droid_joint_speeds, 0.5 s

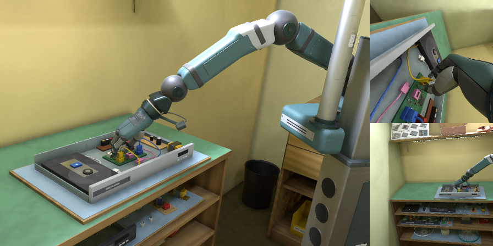R joints -91 58 70 7 -39, 56 750 51, 38 24 -90, -52 85 1, 11, tips 14 28 124, 15 65 125, 7 43 69. Torso joints 618. Base. Camera -882 891 490, 89 -31 -33, -29 -95 10

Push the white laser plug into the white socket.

[-0.02, -0.11, -0.09, 0.23, 0.32, 0.88, 0.000, 0.000, 0.000, 0.000, 0.000, 0.000, 0.000, 0.000, 0.007, 0.000, 0.000, 0.000, 0.000]
